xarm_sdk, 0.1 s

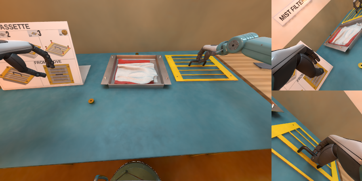R 736 -422 47, 21 1 -98, 98 3 21, 7, tips 15 36 124, 20 57 125, 5 58 125. L 470 329 174, 25 -7 -97, -93 25 -26, 26, tips 15 -26 124, 22 -67 125, 4 -68 125. Base. Head 0 50. Camera 197 0 378, 64 0 -77, 0 -100 0
right.set_servo_cartesian([735.7, -422.2, 46.7, 167.8, -0.2, 91.5])
right.set_gripper_position(60)
right.move_thumb(15.2, 35.5, 123.8)
right.move_index(20.5, 57.1, 125.3)
right.move_middle(4.5, 57.6, 124.9)
left.set_servo_cartesian([469.8, 329.4, 173.6, -164.9, 0.1, -104.9])
left.set_gripper_position(233)
left.move_thumb(15.0, -26.0, 124.2)
left.move_index(21.5, -66.9, 124.9)
left.move_middle(3.9, -67.8, 125.0)
base.move(0.0, 0.0, 0.0)
head.move(0.0, 49.9)

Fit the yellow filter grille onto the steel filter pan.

right.set_servo_cartesian([735.7, -422.2, 51.7, 167.8, -0.1, 91.5])
right.set_gripper_position(0)
right.move_thumb(17.2, 51.6, 117.9)
right.move_index(19.9, 45.6, 121.1)
right.move_middle(4.7, 51.3, 122.1)
left.set_gripper_position(236)
left.move_thumb(15.0, -26.3, 123.9)
left.move_index(21.5, -66.8, 125.0)
left.move_middle(4.0, -68.6, 125.1)
head.move(-0.1, 49.9)
